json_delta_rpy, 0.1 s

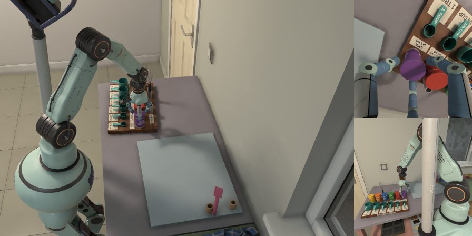R 347 273 103, 0 0 -100, 9 100 0, 62, tips 0 -39 146, 34 20 147, -34 19 147. Base. Camera 223 -1117 1344, 17 72 -67, 98 -19 4

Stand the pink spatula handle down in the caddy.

{"arm": {"position": {"x": 0.6, "y": -1.5, "z": 12.5}}}
